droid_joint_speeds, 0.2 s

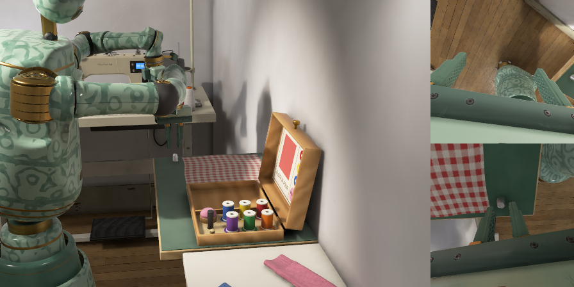R joints 95 -14 -91 72 -133 112 -49, 439 134 57, 0 -6 -100, -99 -16 1, 23. L joints 101 85 -81 126 127 -115 95, 407 392 145, 9 3 -99, 29 -96 -1, 110. Torso joints 239. Base. Camera 327 -1482 619, 14 93 -33, 99 -15 0

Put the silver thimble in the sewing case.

[-0.03, -0.02, -0.02, -0.04, -0.01, -0.02, 0.00, 0.79, 0.00, 0.00, 0.00, 0.00, 0.00, 0.00, 0.00, 0.00, 0.000, 0.000, 0.000, 0.00]
